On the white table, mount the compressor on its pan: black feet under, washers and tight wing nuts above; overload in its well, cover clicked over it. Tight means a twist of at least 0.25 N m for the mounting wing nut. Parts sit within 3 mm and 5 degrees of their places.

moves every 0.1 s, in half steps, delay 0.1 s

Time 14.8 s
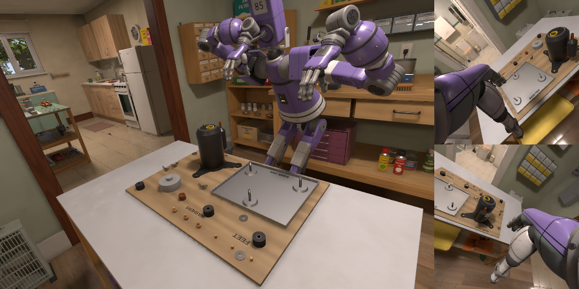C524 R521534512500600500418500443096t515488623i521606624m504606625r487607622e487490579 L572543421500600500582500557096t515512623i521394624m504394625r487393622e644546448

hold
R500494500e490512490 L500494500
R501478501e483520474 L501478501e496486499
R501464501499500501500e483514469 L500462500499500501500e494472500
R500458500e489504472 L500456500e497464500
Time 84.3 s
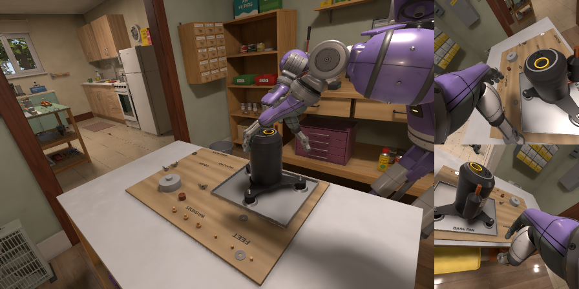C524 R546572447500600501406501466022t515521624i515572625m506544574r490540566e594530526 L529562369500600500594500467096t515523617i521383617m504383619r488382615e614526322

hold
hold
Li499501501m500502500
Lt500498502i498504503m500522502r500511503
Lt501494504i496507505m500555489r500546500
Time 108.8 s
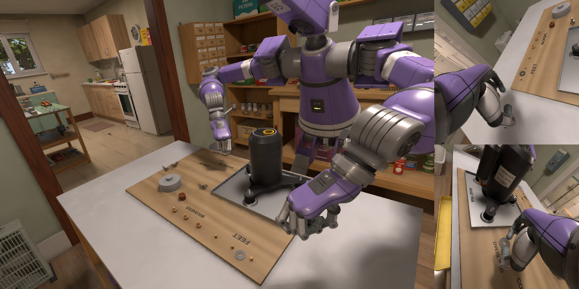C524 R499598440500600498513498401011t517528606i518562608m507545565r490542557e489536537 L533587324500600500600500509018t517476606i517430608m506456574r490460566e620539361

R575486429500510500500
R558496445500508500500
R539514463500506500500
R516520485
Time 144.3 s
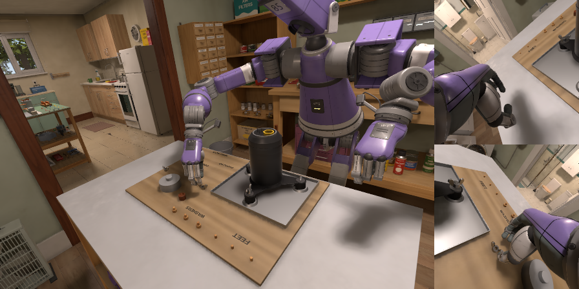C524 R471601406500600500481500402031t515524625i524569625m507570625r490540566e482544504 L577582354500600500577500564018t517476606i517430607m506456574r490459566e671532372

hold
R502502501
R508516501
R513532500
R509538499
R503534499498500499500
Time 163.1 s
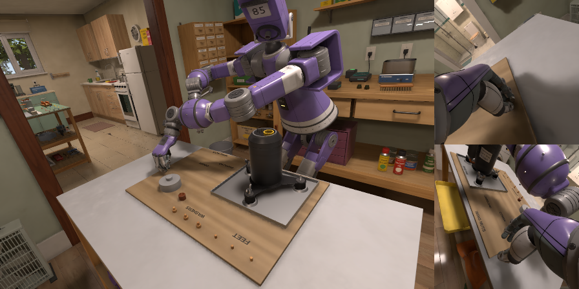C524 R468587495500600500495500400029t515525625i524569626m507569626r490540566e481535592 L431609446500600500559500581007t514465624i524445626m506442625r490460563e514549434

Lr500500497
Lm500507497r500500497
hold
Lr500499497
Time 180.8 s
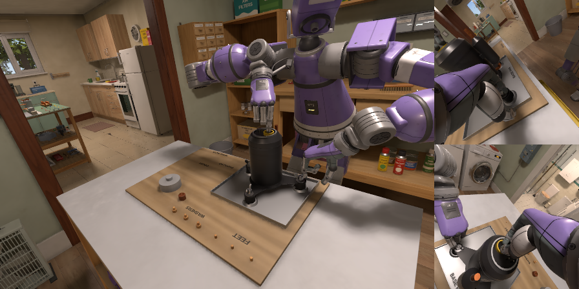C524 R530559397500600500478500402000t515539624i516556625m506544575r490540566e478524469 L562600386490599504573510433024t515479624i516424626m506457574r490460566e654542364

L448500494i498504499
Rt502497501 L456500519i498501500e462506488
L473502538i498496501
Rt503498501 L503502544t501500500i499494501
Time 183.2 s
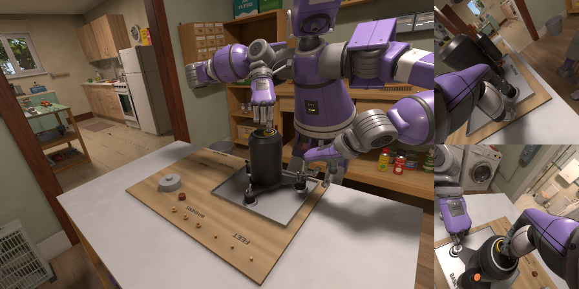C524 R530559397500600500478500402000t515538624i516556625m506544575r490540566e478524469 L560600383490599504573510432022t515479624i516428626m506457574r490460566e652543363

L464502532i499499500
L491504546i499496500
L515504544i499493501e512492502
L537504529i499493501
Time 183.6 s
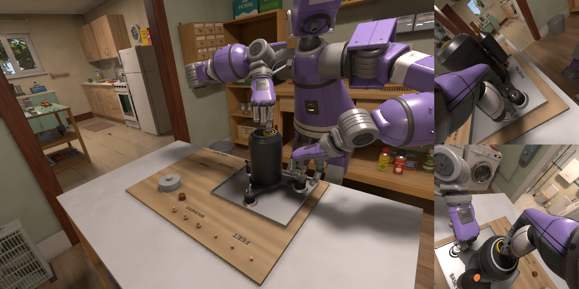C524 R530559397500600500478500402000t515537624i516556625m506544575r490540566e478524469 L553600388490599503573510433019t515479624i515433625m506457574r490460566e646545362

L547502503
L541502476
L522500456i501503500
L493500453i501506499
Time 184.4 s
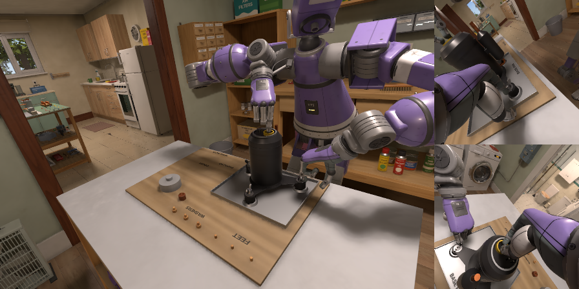C524 R530559397500600500478500402000t515538624i516556625m506544575r490540566e478524469 L558600383490599504573510432021t515479624i516430625m506457574r490460566e650543363

Rt503497502 L483502535i498496501
L501502534i498493501
L510502529i499492501
L511502517i500494500
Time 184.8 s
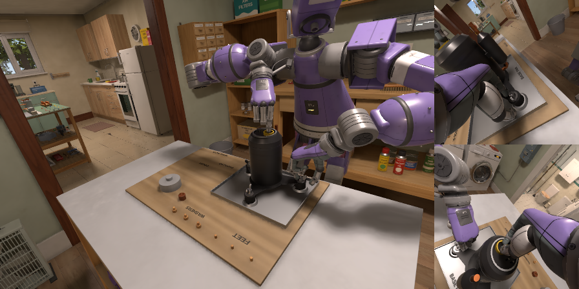C524 R530558397500600500478500402000t515538625i516556625m506544575r490540566e478524469 L554600388490599503573510433020t515479624i515431625m506457574r490460566e647545362

L505502507i500496500
hold
Li501500500
Rt503496500 Li501501500
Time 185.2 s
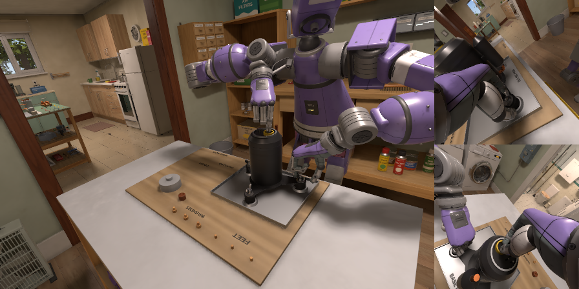C524 R530558397500600500478500402000t515538625i516556625m506544575r490540566e478524469 L555600390490599503574510433023t515479624i514425625m506457574r490460566e648544362

L502502502i501502500
L507502503i501503500
Rt502497501 L509502505
L510502502i501503500
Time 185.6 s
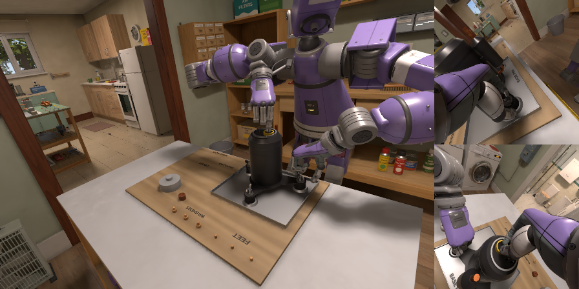C524 R530559397500600500478500402000t515537624i516556625m506544575r490540566e478524469 L556600391490599503574510433023t515479624i514425625m506457574r490460566e649544362

L512500500i501503500
L512500498i501504500
L510502497
L509502495i501505500
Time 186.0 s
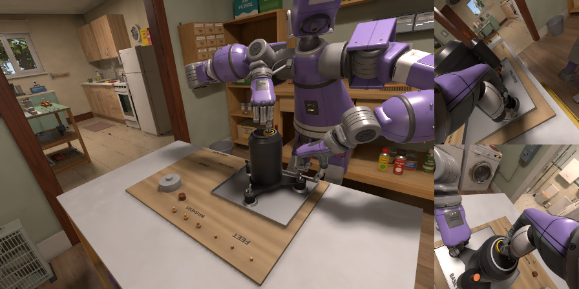C524 R530559397500600500478500402000t515538624i516556625m506544575r490540566e478524469 L558600392490599503574510433023t515479624i515425626m506457574r490460566e651544363

L509500495
L511502492i501506499
L511502490
L508502489i501507499
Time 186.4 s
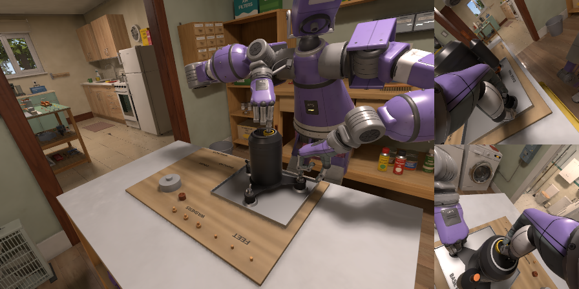C524 R530559397500600500478500402000t515538624i516556625m506544575r490540566e478524469 L560600391490599503573510433023t515479624i515425626m506457574r490460566e653543364

L506502487
L506502485i501508499
Rt502497502 L505500483i501509499
L504500483i501510498
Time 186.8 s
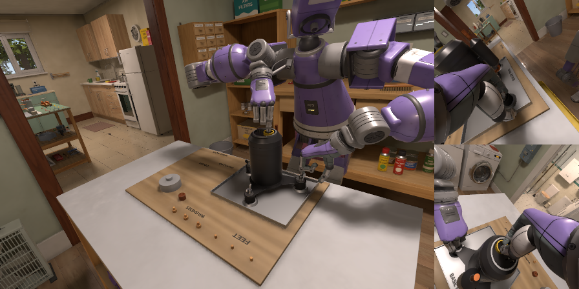C524 R530559397500600500478500402000t515538624i516556625m506544575r490540566e478524469 L561600390490599504573510433024t515479624i515424626m506457574r490460566e654542364

L500502498500500500500i500512498
L500502500i500513498
Rt502496501 Li500512498
Li500511498
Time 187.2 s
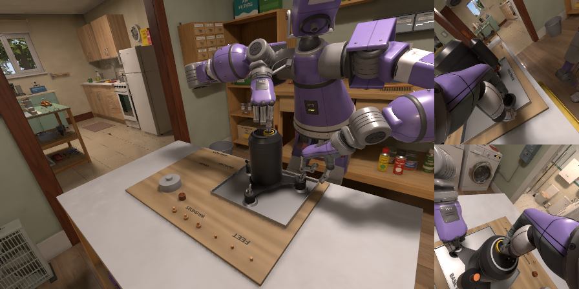C524 R530558397500600499478500402000t515538625i516556625m506544575r490540566e478524469 L561600390490599504573510432023t515479624i515426625m506457574r490460566e654542364

hold
Rt501496501
hold
Rt501495501 L500500490498496498500
L500498484i501512498
L501498480498496500500
L501498478i501512498
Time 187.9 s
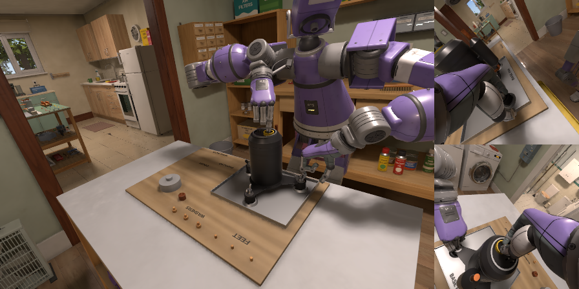C524 R530559397500600499478500402000t515538624i516556625m506544575r490540566e478524469 L562600389491600503574509433023t515479624i515426625m506457574r490460566e654542364

L498500476i501513498
L496500474
L496500476i500514497
Li500515497
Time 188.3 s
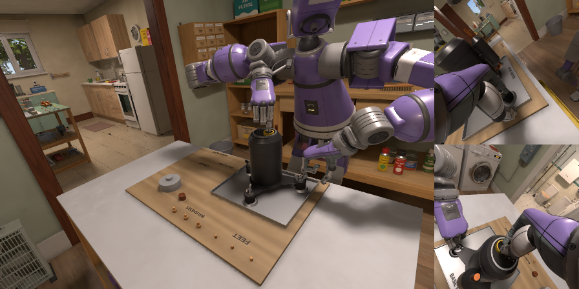C524 R530559397500600499478499402000t515538624i516556625m506544575r490540566e478524469 L562600387491600504574509433023t515479624i516425626m506457574r490460566e654542364

R500524498
Li499516496
Rt501494501 L497500482
Rt501494502 Li499516496
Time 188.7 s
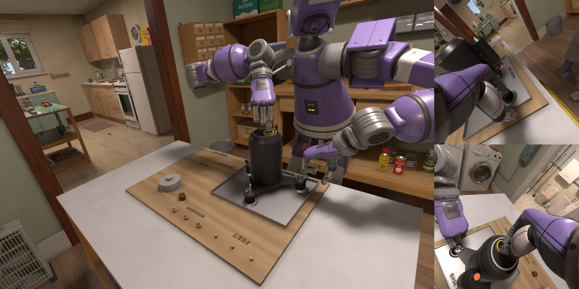C524 R530559397500600499478499402000t515539624i516556625m506544575r490540566e478524469 L562600387491600504574509433023t515479624i516426626m506457574r490460566e654542364

Li499516496
Rt501494502 L497500480i499517496
L492500475
Rt501493502 L490498471
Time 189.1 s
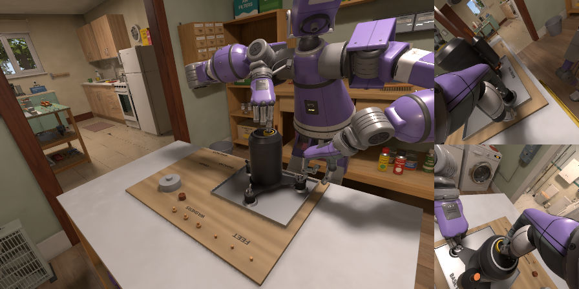C524 R530559397500600499478499402000t515539624i516556625m506544575r490540566e478524469 L562600387491600504573509433023t515479624i515426625m506457574r490460566e654542364

L487498470i500517496
L487498470
hold
Rt501492502 Li498517496
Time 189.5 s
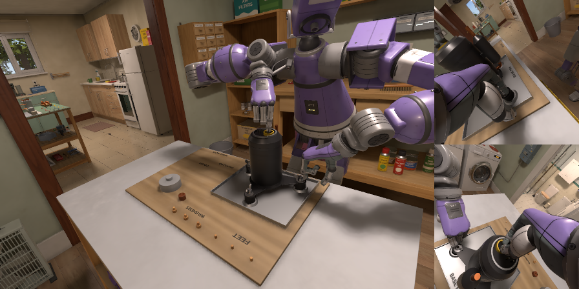C524 R530559397500600499478499402000t515539624i516556625m506544575r490540566e478524469 L561600386492600505573509432022t515479624i517427625m506457574r490460566e653543364

R500524498
hold
Rt501491502
hold
L492500475i497517496
L498500488
L504498499
R500526498t501491503 L502496502
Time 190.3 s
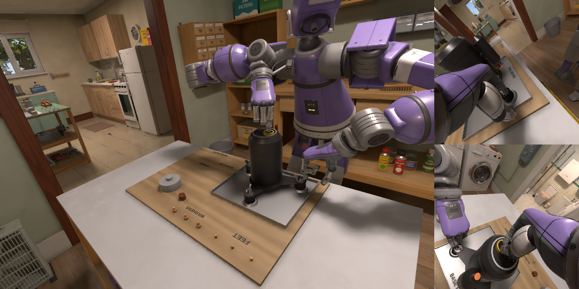C524 R530559397500600499478499402000t515539624i516556625m506544575r490540566e478524469 L561600387491600504573509432022t515479624i514428625m506457574r490460566e653543364

L499492506
R500524502 L495486509i498493501
L495478505i498486503
R498524502 L496472501i499487503
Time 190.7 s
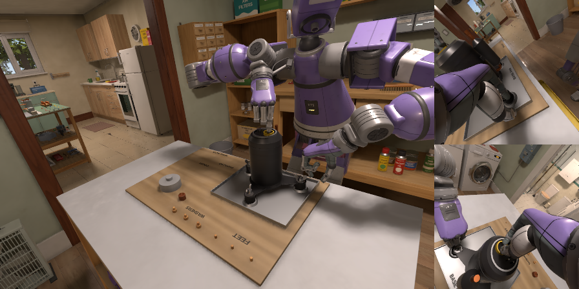C524 R530558397500600499478500402000t515537625i516556625m506544575r490540566e478524469 L562598388490599503574509434015t515479624i516442623m506457574r490460566e655542364

L498474500i500492501
Rt502493501
L500496498
hold
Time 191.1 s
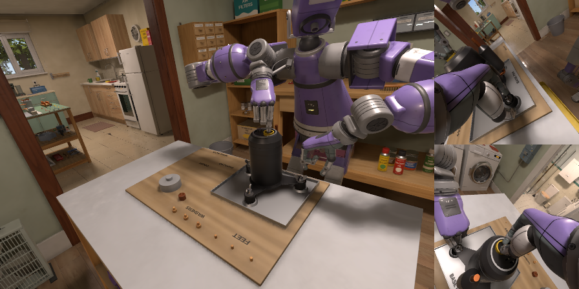C524 R530558397500600499478499402000t515538625i516556625m506544575r490540566e478524469 L561593389490599502575509434022t515479624i515428625m506457574r490460566e655540364

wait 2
L498502498
Rt501494502 L497502496
L497502496
hold
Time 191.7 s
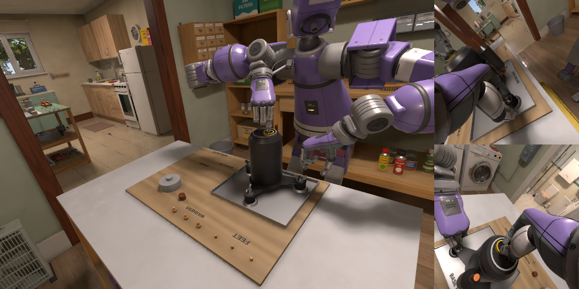C524 R530559397500600499478499402000t515538624i516556625m506544575r490540566e478524469 L561593389490599503575509434022t515479624i515428625m506457574r490460566e655540364

R500522500
Rt501494502
Rt501492502i499502500
R498506502t501486502i499508500 L496484499500496500500t500496500i500504500
R495484505500498502500t501478501i499513500 L494462501500488498500
R473480520498490502500t500474500i499515500 L490434502500480498500t500496500
R442490541498480502500t499492499 L486412504500472498500t500497500i500504500
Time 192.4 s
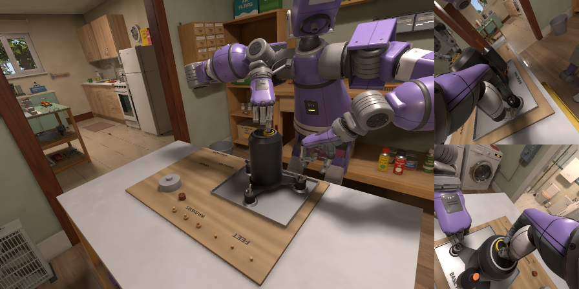C524 R529558397500600500479500402012t516526626i516562625m506544575r490540566e478523469 L561590388491600502577509437018t515477624i515430625m506457574r490460566e655539364

R421514554498474500500t499502499 L483402507499468496500t500497500e488464490
R414526558496470501500t499507499i500501500 L481398507499466496500t500497500i500504500
R429534551496468501500e492522621 L473412508499466496500t500497500i500504500
R446540547496466503500t500502500 L461426510501464496500t500497500i500504500
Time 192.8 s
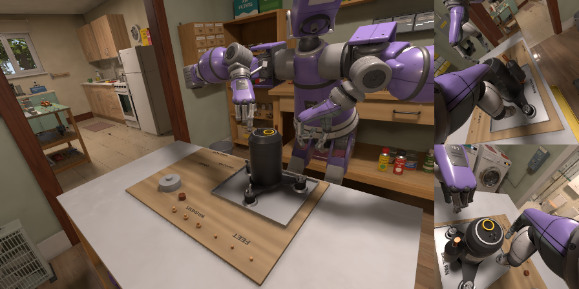C524 R515559407499600498496498400024t515519624i515573625m506544575r490540566e472527492 L557570389493600500589506455013t516473624i516434625m506457574r490460566e653532362

R465546538496464503500 L446448514502464498500t499497500i500504500
R479548532498464500500 L434468516502464498500t499497500i500504500
R492548526498464500500 L428478519501464496500t499497500i500504500
R503550522496462501500 L426486519501464496500t500497500i500504500
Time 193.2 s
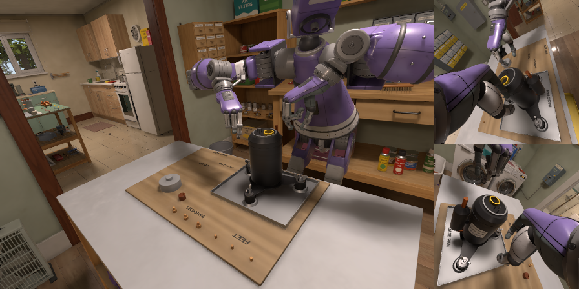C524 R507568415499600495522496402022t515521624i515572625m506544575r490540566e473531509 L547557392495600498598504480007t515469624i516439625m506457574r490460566e639529357

R511550519496464501500 L440490515502464498500t500497500i500504500
R515550518498464500500 L457490513502464498500t500496500
R519552517498464500500 L471490508502464500500
R519552515496464501500 L479494505502464498500i500501500
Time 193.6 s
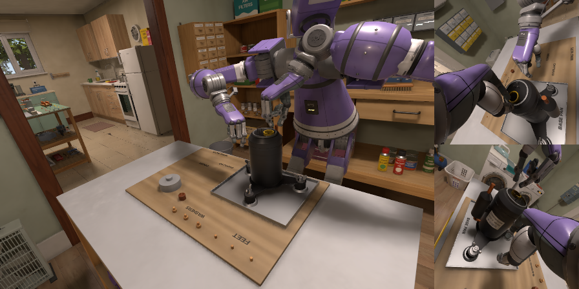C524 R508578420500600493547494412022t515521624i515572625m506544575r490540566e474536514 L534554396499600499600501507001t515466624i516443625m506457574r490460566e619526355

R518554513496462501500 L483504505502468498500t501490497i502511496m500500499r500500499
R518552513498464498500 L486518504502478500500t500498500i500501500m500499500r499500500
R516550512498472498500 L494518501500488500500t501493498i501507498m500500499r500500499e488500502
R509546507498484500500e501512494 Lt499504501i499496501
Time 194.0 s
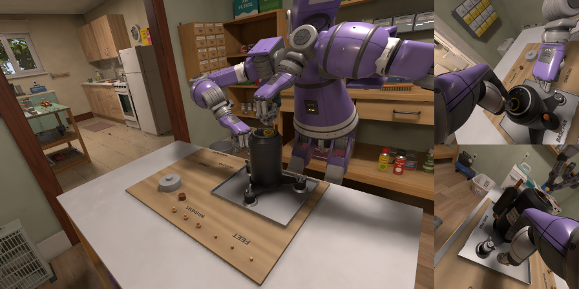C524 R512590423503600491569491428022t515521624i515572625m506544575r490540566e475541514 L530555397500600500596500529000t515461623i517448624m506457574r490460566e610525356

R505538503 Lt500502501m500500501r501500500
R502530500500498500500 Lm500500501r500500501
R500524500
R498522500 L500502500
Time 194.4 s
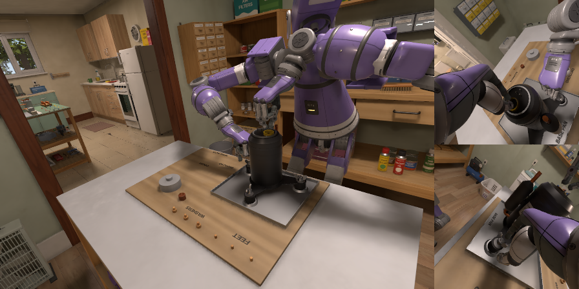C524 R514598424503599490574491433022t515521624i515572625m506544575r490540566e476543513 L530556397500600500595500530000t515463624i516445625m506456574r490460566e610524356

R500520500
R500516500
R500510500
hold
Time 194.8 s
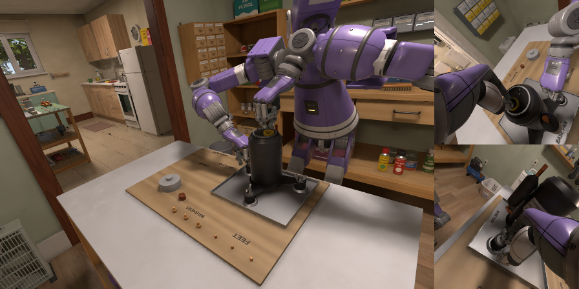C524 R514601424504599490574490434022t515521624i515572625m506544575r490540566e476545513 L530556397500600500595500530000t515462624i516444625m506456574r490460566e610524356

hold
L498504498
L500514498
Ri500502501 L500522500502500500500
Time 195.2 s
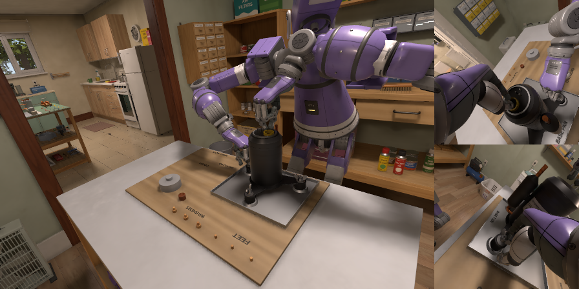C524 R514602424504599489574490434021t515521624i515571625m506544575r490540566e476545513 L530557397500600500595500530000t515462624i516444625m506456574r490460566e610525356

L500520500
Ri499502501 L500520498
L500522498
R498510500
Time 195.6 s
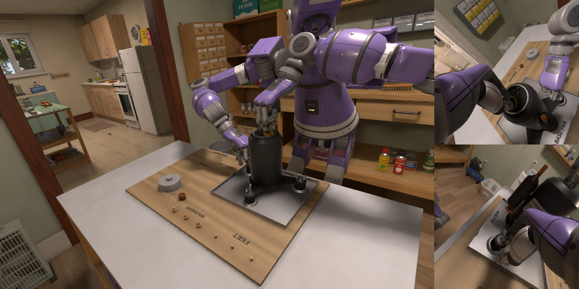C524 R514601424504599489574490434021t515521624i515571625m506543575r490540566e476545513 L530559397499600501595500530000t515462624i516444625m506456574r490460566e611526356

hold
Ri500503500 Lt501501501
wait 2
R486502500504500501500
R472498502i500503501 L498524498t502502501
R465496509504500501500
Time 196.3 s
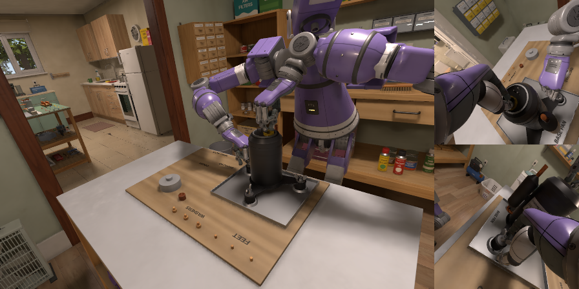C524 R513601424504599490574490434023t515521624i515574625m506543575r490540566e476545513 L530559397500600501595500530000t514461624i516444625m506456574r490460566e611526356

R471498523i501499500 L498522498
R487500534i500498500 Lt502502501
R506500542i500496500
R529500534i501494500
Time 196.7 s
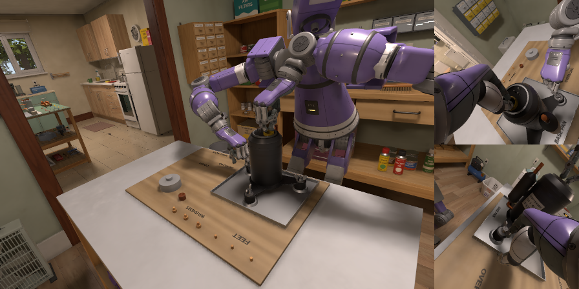C524 R508601428503600491574492433025t515521624i514578626m506543575r490540566e477543518 L530558397500600501595500530000t515462624i516444625m506456574r490460566e610526356

R549502517i502494499
R549502489i502496499
R535502462
R507502450500500500500i500502501
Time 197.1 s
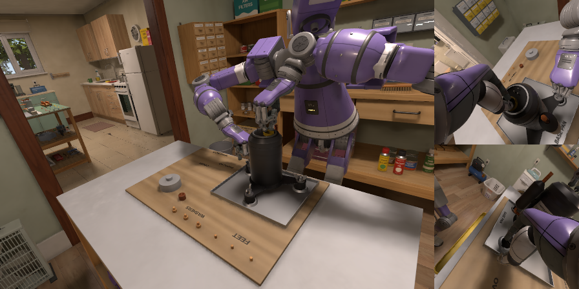C524 R515601432503600492574492433020t515521624i516568625m506543575r490540566e477543520 L530558397500600501595500530000t514462624i516444625m506456574r490460566e610526356

R479500455i500504501e492504461
R459500472i499504501e495494483
R449500496i499504500
R457500521i498501500 Lt502502501
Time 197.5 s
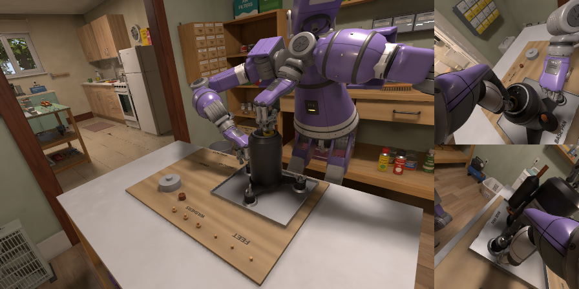C524 R513601424503600492574492433022t515521624i516573626m506543575r490540566e476544512 L530558397500600501595500530000t515462624i516444625m506456574r490460566e610526356

R474502542i499497499
R501502548i500495499
R524502541i501493499
R543502520i502493500
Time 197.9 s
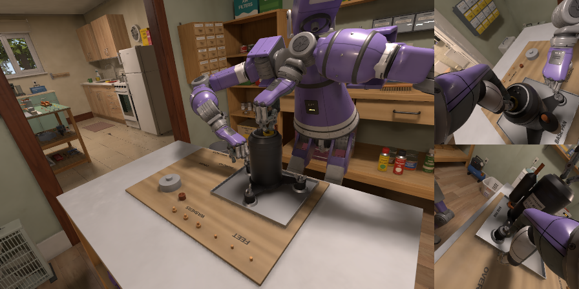C524 R508601430503600491574492433024t515521624i513577625m506543575r490540566e477542520 L530558397500600501595500530000t515462625i516444625m506456574r490460566e611526356

R550504498i501495500
R538504472i501499500 Lt502501500
R515502453i500502500
R485500454i500504501
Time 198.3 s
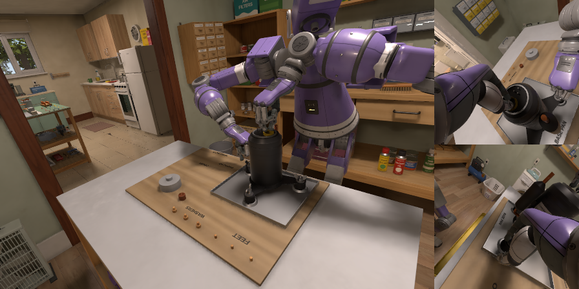C524 R516601430503600492574492433019t515521624i516567625m506543574r490540566e477544518 L530558397500600501595500530000t514462624i516444625m506456574r490460566e610526356

R463500467i499505501 L500522498
R450502491i499505501 Lt502502501
R452502515i499502500e500484524
R472502539i499498499
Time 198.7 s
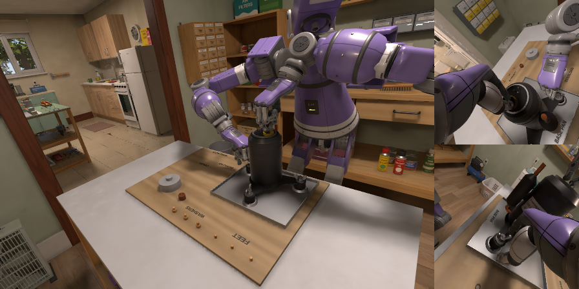C524 R511601424503600492574492433023t515521624i515575626m506543575r490540566e476545513 L530559397500600501595500530000t515462624i516444625m506456574r490460566e611526356

R493502550i499495499 Lt501503501
R520502541i500493499
R541502528i501493500
R551504504i501494500 L502514502i499495502
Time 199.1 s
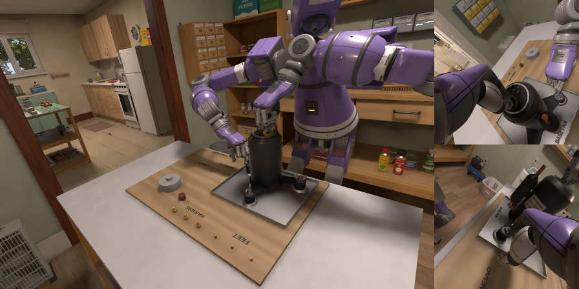C524 R509601431503600491573492433023t515521624i514575625m506543575r490540566e477542521 L530560396500600501595500530000t516460624i517448624m506456574r490460566e611527356

R546504481i501497500 L503518504t501505502i499494503
R522502456i501502500 L502520502i499493503
R493502453i500504501 L500522502t501506502i499492502
R466502465i500505501 L500524502t500507502
